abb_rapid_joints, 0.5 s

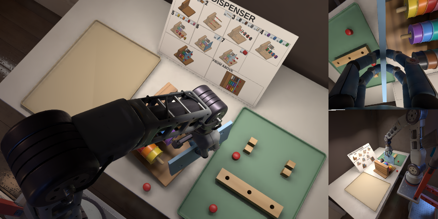R joints 21 11 122 -6 46 -85, 693 -171 174, -1 -8 -100, 38 92 -8, 3, tips 18 -9 146, 18 10 146, -18 11 145, -18 -9 146. Torso joints 342. Base. Camera 414 -245 1124, 30 22 -93, 57 -82 -1
MoveAbsJ [21.1,10.7,122.2,-6.1,46.4,-84.6], vmax, fine, tool0;
g_MoveTo 3.4;
Set_thumb [18.5,-9.0,146.0];
Set_index [18.4,10.4,146.4];
Set_middle [-18.4,10.7,145.5];
Set_ring [-18.4,-8.8,146.1];
Set_torso [341.8];
Set_base [0.0,0.0,0.0];

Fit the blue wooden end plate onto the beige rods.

MoveAbsJ [16.7,10.3,128.7,-7.9,40.4,-90.4], vmax, fine, tool0;
g_MoveTo 0.0;
Set_thumb [18.5,14.5,132.6];
Set_index [18.4,-24.3,125.1];
Set_middle [-18.4,-20.8,126.4];
Set_ring [-18.4,23.9,125.0];
